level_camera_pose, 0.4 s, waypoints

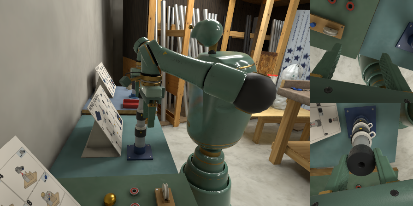R -42 250 830, 0 100 0, 96 0 29, 39. L -4 255 564, 0 100 0, -25 0 97, 63. Base. Camera 575, 2 33 94, 100 -7 0
R490563457500600500596500529039 L499564391500600500475500597063 B500500500

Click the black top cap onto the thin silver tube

R490565457500600500596500529029
